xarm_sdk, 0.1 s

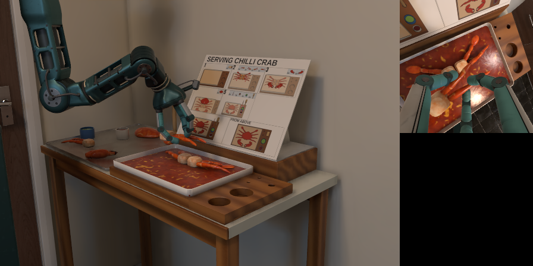R 402 -188 130, 27 -28 -92, -67 -74 3, 28, tips 0 -28 152, 9 5 146, -24 14 152. Base. Camera -135 -1235 434, 47 85 -25, 87 -49 -2
arm.set_servo_cartesian([401.6, -188.3, 130.3, 177.9, -22.9, -41.1])
arm.set_gripper_position(158)
arm.move_thumb(0.0, -27.7, 152.1)
arm.move_index(9.3, 5.4, 146.0)
arm.move_middle(-24.0, 13.9, 152.2)
base.move(0.0, 0.0, 0.0)

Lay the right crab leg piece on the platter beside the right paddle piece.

arm.set_servo_cartesian([398.6, -238.0, 120.7, 177.9, -22.8, -47.1])
arm.set_gripper_position(73)
arm.move_thumb(0.0, -14.3, 147.2)
arm.move_index(9.3, 5.6, 145.2)
arm.move_middle(-8.8, 3.8, 145.7)
base.move(-0.2, 0.0, 0.0)
